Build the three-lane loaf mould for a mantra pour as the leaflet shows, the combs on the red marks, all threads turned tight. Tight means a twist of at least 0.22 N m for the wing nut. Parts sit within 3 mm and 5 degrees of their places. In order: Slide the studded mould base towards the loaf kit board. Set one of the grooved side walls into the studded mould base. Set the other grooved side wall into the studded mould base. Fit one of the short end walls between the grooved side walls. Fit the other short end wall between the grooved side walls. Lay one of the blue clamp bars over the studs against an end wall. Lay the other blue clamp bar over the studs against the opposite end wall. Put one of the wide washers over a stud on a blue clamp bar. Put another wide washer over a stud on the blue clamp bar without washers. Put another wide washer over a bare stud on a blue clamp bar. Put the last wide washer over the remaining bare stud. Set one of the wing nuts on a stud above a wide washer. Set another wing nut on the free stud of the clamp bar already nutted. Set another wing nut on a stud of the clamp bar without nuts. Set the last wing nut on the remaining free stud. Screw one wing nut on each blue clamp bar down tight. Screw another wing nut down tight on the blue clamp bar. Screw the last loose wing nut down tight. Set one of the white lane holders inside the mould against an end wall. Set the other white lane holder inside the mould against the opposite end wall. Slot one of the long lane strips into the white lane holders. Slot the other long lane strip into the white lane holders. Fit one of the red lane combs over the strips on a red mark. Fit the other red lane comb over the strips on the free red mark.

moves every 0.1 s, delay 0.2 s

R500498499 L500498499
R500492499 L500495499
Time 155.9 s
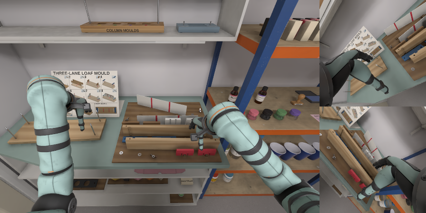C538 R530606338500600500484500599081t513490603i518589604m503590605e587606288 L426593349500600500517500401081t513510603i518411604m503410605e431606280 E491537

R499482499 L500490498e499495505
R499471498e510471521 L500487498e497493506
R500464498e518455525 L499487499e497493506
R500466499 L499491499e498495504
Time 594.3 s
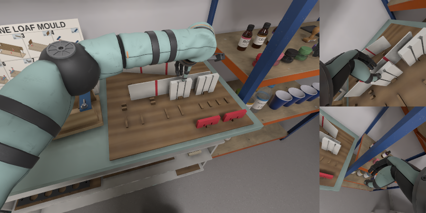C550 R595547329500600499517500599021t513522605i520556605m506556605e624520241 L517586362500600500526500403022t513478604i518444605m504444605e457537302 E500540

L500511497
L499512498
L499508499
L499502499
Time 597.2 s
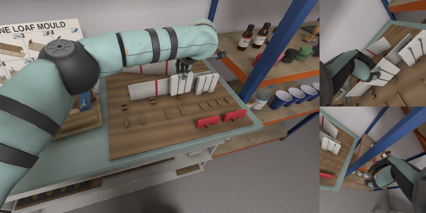C550 R595546329500600500517500599021t513522605i520556605m506556605e624520241 L517584361500600500526500403011t513474604i517450605m503451605e457536302 E500540

hold
hold
L499485499t499489497i500506498
L499471498
L499456498
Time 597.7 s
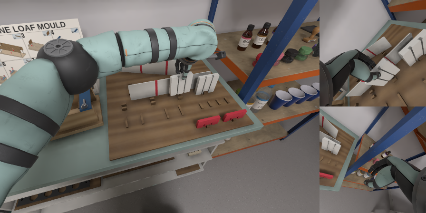C550 R595547329500600499517501599021t513522605i520556605m506556605e624520241 L517584361500600500526500403011t513474604i517450605m503451605e456535301 E500540

L496446498500501500500
L485447495500506500500e486473497
L471456491500512500500
L452474488501520500500
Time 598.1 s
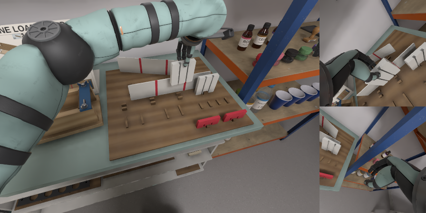C550 R595547329500600500517500599021t513522605i520556605m506556605e623520241 L516564361500600500524500403012t513474604i517450605m503450605e453525300 E500540

L438491485501526500500
L432498483501528500500
L432499482501529500500
L433499482501529500500
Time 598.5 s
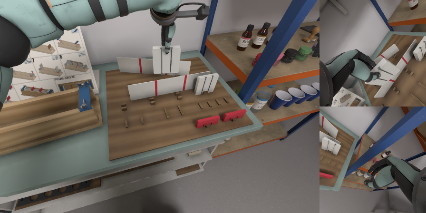C550 R595547329500600499517501599021t513522605i520556605m506556605e624520241 L494555356500600502492502400012t513474604i517450605m503450605e419525299 E500540

L434499482501529501500
L434500482501529500500
L433500483500528500500
L432500484500528500500
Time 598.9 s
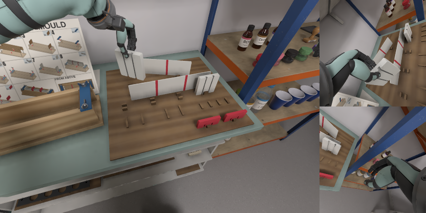C550 R596547329500600500517500599021t513522605i520556605m506556605e624520241 L466555348502600505450505413012t513474604i517450605m503450605e389534286 E500540

L432500484501529499500
L433499483501529499500
L437501484501528499500
L451513487500522499500
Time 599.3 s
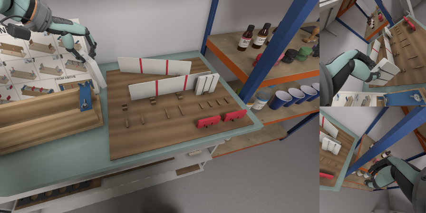C550 R596546329500600500517500599021t513522605i520556605m506556605e624520241 L440555342504600505422507438012t513474604i517450605m503450605e377538273 E500540

L468525491500514500500
L484527495499507501500
L495522498m501506497
L500512499
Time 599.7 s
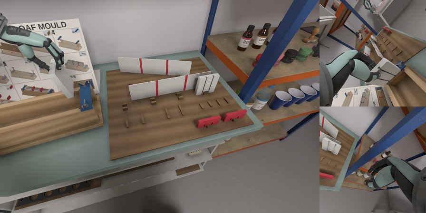C550 R596546330500600500517500599021t513522605i520556605m506556605e624520241 L418563337507600505406509467012t513474604i517450605m503450605e370543264 E500540

hold
hold
hold
hold
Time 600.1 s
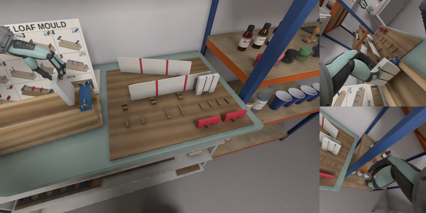C550 R596546329500600499517501599021t513522605i520556605m506556605e624520241 L418568337507600504406508468012t513474604i517450605m504450605e370545264 E500540

hold
hold
L501498499
hold
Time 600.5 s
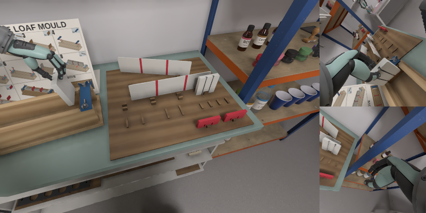C550 R596546329500600499517500599021t513522605i520556605m506556605e624520241 L418568337507600504406508468012t513474604i517450605m504450605e370545264 E500540

L501498499
hold
hold
hold
L502504498500498500500
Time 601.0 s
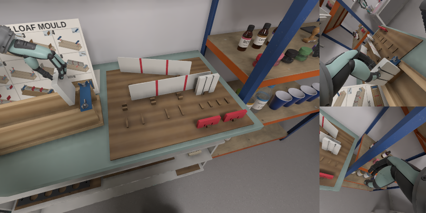C550 R596546329500600499517500599021t513522605i520556605m506556605e624520241 L418567337507600504406508468012t513474604i517450605m504450605e370545264 E500540

L503508498500497500500t501489497
L502507498
L501506498
L500506499
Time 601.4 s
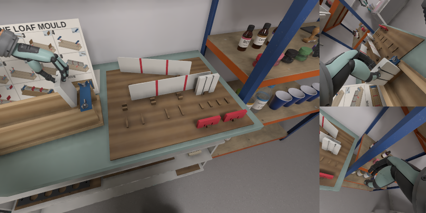C550 R596546329500600499517500599021t513522605i520556605m506556605e624520241 L419571337507600504406508465012t513474604i517450605m504451605e370546263 E500540

L500505499
hold
hold
hold
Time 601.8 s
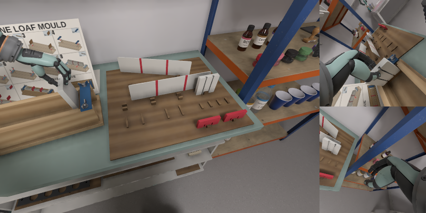C550 R596546329500600499517500599021t513522605i520556605m506556605e624520241 L419573337507600504406508466012t513474604i517450605m504451605e370547263 E500540

L500508499
L500518499
L500523499
L500524499500501500500
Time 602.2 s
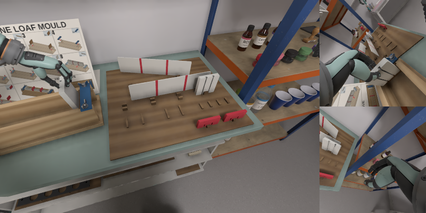C550 R596547329500600500517500599021t513522605i520556605m506556605e624520241 L419576337507600504406508466012t513474604i517450605m504451605e369548263 E500540

L501519499
L503513499
L504508500
L504506500
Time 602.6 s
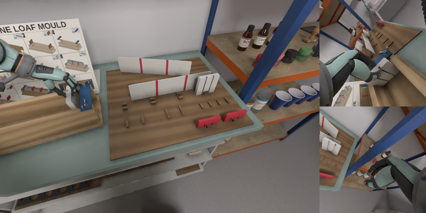C550 R596546329500600499517500599021t513522605i520556605m506556605e624520241 L420587337507600504406508466012t513474604i517450605m504451605e369553262 E500540

hold
hold
L500499499
hold
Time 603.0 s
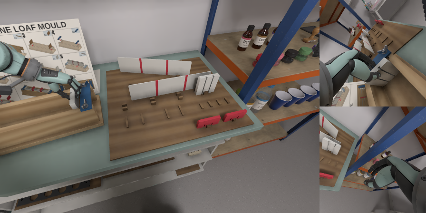C550 R596547330500600500517500599021t513522605i520556605m506556605e624520241 L420589338507600504406507466012t513475604i518450605m504450605e370554263 E500540

Lt500492498i500504499m500504498
Lt500497499i500501499m500502499
Lt500501500i500499500m500499500
Li500499500m500499500
Lt500502500i500498500m500498500
Lt500503500i500497500m500498500
Lt500506500i500493500m500493500
Li500492500m500492500
Lm500493500
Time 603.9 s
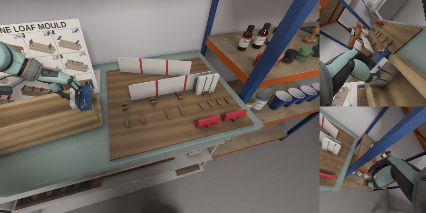C550 R596547330500600499517500599021t513522605i520556605m506556605e624520241 L421589338507600504406508466017t513477604i518448605m504448605e370554263 E500540

hold
L500497499
L500488499
L500478499
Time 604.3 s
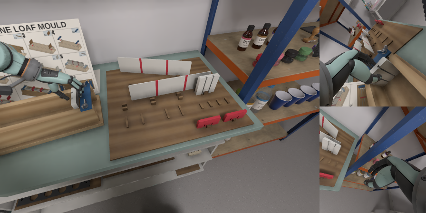C550 R596546329500600500517500599021t513522605i520556605m506556605e624520241 L421589338507600504406508466029t513482604i518440605m504440605e370554263 E500540

L500476499
L500479498
L500487499
L500495499
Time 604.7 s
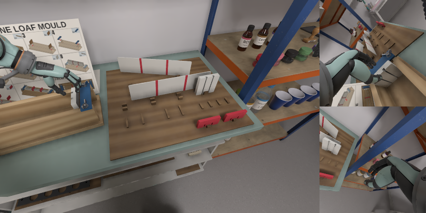C550 R596546329500600500517500599021t513522605i520556605m506556605e624520241 L421581338507600504406508466030t513482604i518440605m504440605e370550263 E500540

hold
hold
B501497495
B503488482
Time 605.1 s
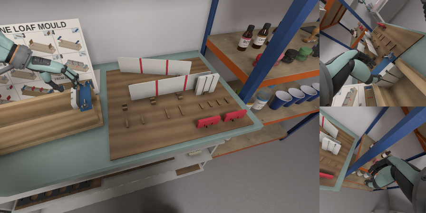C550 R596547330500600499517500599021t513522605i520556605m506556605e624520241 L421579337507600504406508466030t513482604i518440605m504440605e370550263 E500540

L502498499500500501500 B505476465
B507466451
B508461443
B508461442
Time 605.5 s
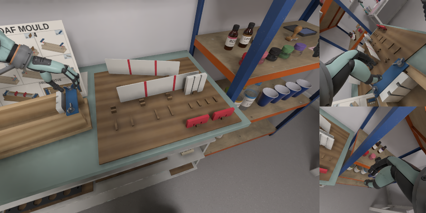C550 R597546330501600500517500599021t513522605i520556605m506556605e627520241 L422579338507600504406508466030t513482604i518440605m504440605e372550264 E500540

R499497497501500500500 B507466449
B505474462
B503486479
hold
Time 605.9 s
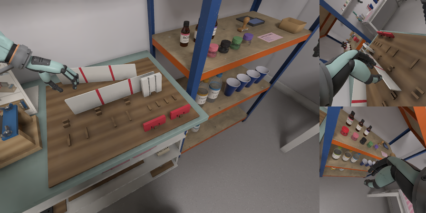C550 R595547329499600500517500599021t513522605i520556605m506556605e622520240 L420579337505600503406506466030t513482604i518440605m504440605e367549262 E500540

hold
hold
hold
R505501499
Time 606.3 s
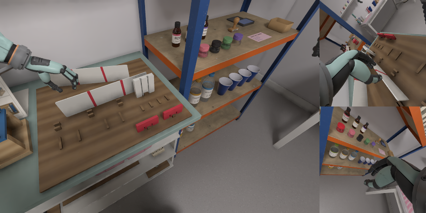C550 R596546329501600500517500599021t513522605i520556605m506556605e625520241 L421579337506600504406507466030t513482604i518440605m504440605e371550264 E500540

hold
hold
hold
hold
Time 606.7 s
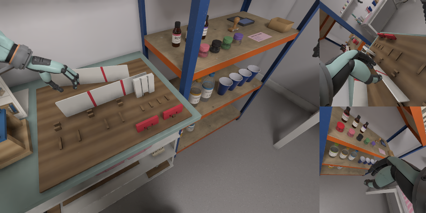C550 R596547329500600500517500599021t513522605i520556605m506556605e624520241 L420579337506600504406507466030t513482604i518440605m504440605e369550263 E500540

L501499500500499500500i500499500
L508499503500493500500t500495500i500504500m500504500
L517499507500486500500
L527500511499478501500t500496500
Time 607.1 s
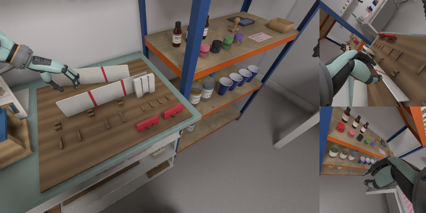C550 R596547329500600500517500599021t513522605i520556605m506556605e625520241 L422579338506600504408507462029t513481604i518440605m504440605e370550264 E500540

L534501515499471501500t500498500i500501500m500501500
L539501518499467501500t500494499i500503500m500502500
L542501520499465501500t500499500i500500501m500501500
L544501521500464500500t500496499i500503499m500502499
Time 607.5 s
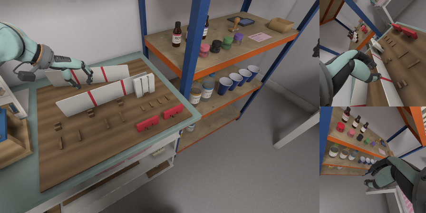C550 R596547329500600500517500599021t513522605i520556605m506556605e624520241 L433580344503600503426504433022t513477604i518443605m504443605e372549268 E500540

L544501520500464500500t500503501i500499500m500499500
L543501520500463500500
L543501521500463500500
L543500521500464501500
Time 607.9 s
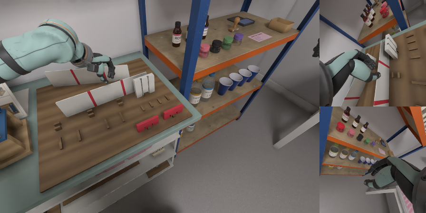C550 R596547329500600500517500599021t513522605i520556605m506556605e624520241 L455582355501600502478502402019t513476604i518444605m504444605e389546287 E500540

L542500520500464501500
L538501518500466500500
L533502515500471500500
L522506510500480500500
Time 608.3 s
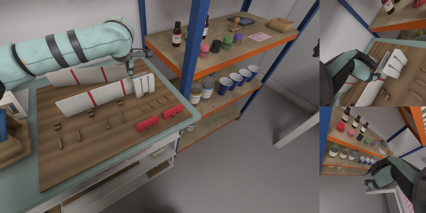C550 R596547329500600500517500599021t513522605i520556605m506556605e624520241 L472583364500600500531500405021t513477605i518444605m504444605e415542301 E500540

L511509504500489500500
L503506501500495500500
hold
hold
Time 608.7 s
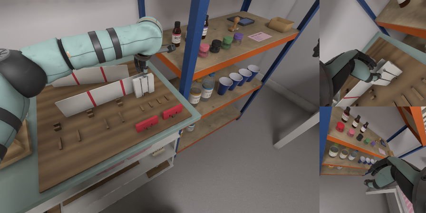C550 R595547329500600500517500599021t513522605i520556605m506556605e624520241 L479586367500600500550500413021t513477605i518444605m504444605e428542304 E500540

hold
hold
L500505498
L499511497501499500500
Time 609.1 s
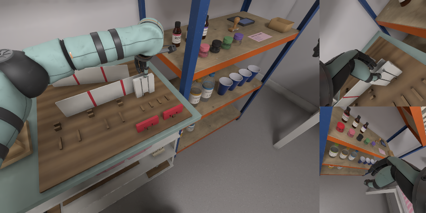C550 R596547329500600500517500599021t513522605i520556605m506556605e624520241 L479586367500600500550500413021t513477605i518444605m504444605e428542304 E500540

L498512498
L498510498
L499505498
hold
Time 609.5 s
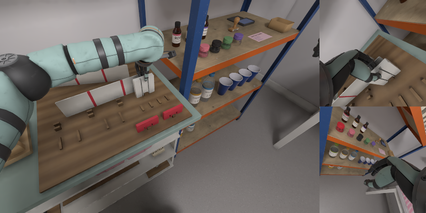C550 R596547329500600500517500599021t513522605i520556605m506556605e624520241 L479592367500600500551501414021t513477605i518444605m504444605e428545304 E500540

hold
Lt500496500i500502500m500502500
Lt500494500i500504500m500505500
Lt500494500i500504500
Lt500494500i500505500m500505500
